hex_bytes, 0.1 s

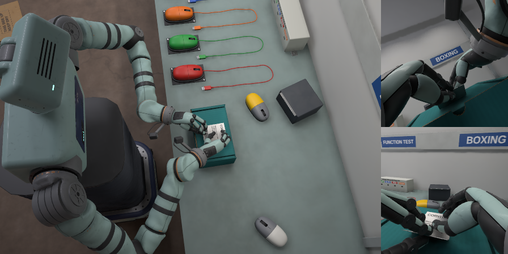R 94 1089 372, 19 64 75, 95 -31 1, 17, tips 15 26 104, 18 55 105, 3 56 105. L 44 1077 376, 77 52 -38, -58 81 -7, 0, tips 12 -30 105, 18 -41 105, 3 -41 105. Base. Camera 1182, 0 94 34, 100 0 0

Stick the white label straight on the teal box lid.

800800800800800800A25800800800800800800800800800800800800800800800F637FF8138038007E28038007E2800800800800
